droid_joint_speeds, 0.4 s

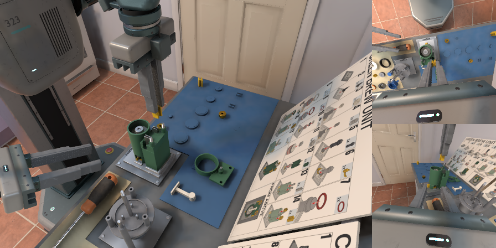R joints 72 86 -94 141 -59 11 -52, 434 -191 99, 39 86 -34, 91 -42 0, 46. L joints 113 10 -96 98 -68 85 85, 523 -50 182, 0 0 -100, 2 100 0, 13. Torso joints 620. Camera 808 -386 538, -38 61 -70, 87 49 -4

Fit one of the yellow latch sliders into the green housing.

[0.00, 0.00, 0.00, 0.01, -0.01, 0.00, 0.00, 0.64, -0.04, -0.01, -0.05, 0.05, -0.06, -0.06, 0.07, 1.00, 0.001]
